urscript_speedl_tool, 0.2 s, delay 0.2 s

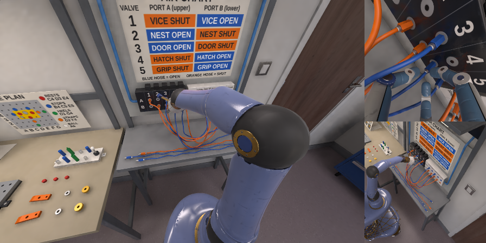R -44 403 593, -15 65 74, 79 -37 48, 22, tips 0 -20 147, 15 9 146, -17 12 146. Base. Head -10 41. Camera 617, 0 66 75, 100 0 0

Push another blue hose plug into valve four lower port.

speedl(in_tool([0.000, 0.001, -0.090, 0.00, 0.00, 0.00]), a=5)
rq_move(218)
set_thumb([0.000, 0.006, 0.000])
set_index([0.000, 0.000, 0.000])
set_middle([0.007, -0.008, 0.000])
set_base([0.000, 0.000, 0.00])
set_head([0.00, 0.00])
